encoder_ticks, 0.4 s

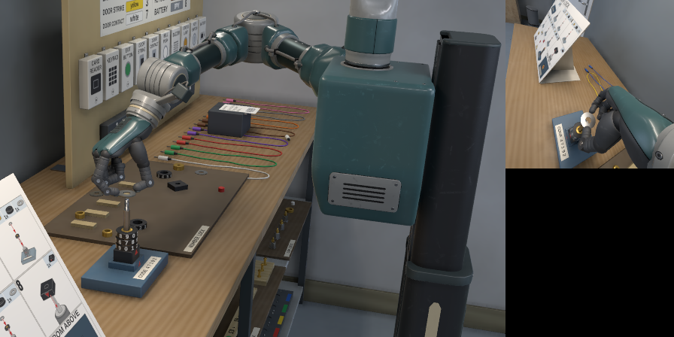R joints 101 46 -104 122 85 -41 36, 438 21 155, -18 19 -96, 68 73 1, 18, tips 17 20 107, 18 62 108, 7 44 67, -10 41 60, -22 40 55. Torso joints 646. Base. Camera 16 1088 605, 17 -93 -32, -98 -20 6
3192,2577,869,3433,3011,1576,2463,18,17,20,107,18,62,108,7,44,67,-10,41,60,-22,40,55,646,0,0,2048

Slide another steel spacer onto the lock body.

3171,2580,860,3435,2977,1591,2473,15,16,21,106,19,58,106,7,44,67,-10,41,59,-21,40,54,646,0,0,2048
